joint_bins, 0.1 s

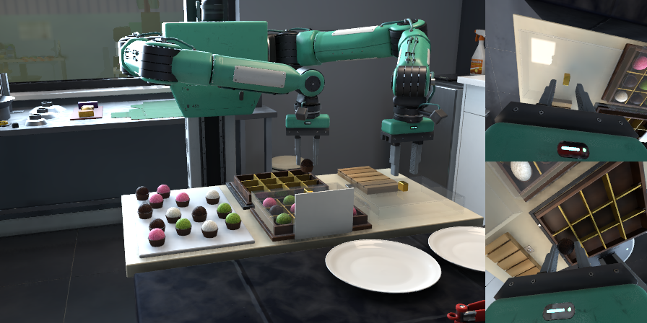R joints 92 -6 -99 83 -87 80 -74, 500 178 841, 0 0 -100, -30 -95 0, 33. L joints 100 47 -111 80 99 -77 34, 681 359 854, 0 -1 -100, 5 -100 1, 40. Torso joints 541. Base. Camera 1707 -236 1205, -94 19 -28, 20 98 -2

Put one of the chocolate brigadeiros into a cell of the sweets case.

126 128 126 128 126 126 128 71 128 128 128 128 128 128 128 93 128 128 128 128
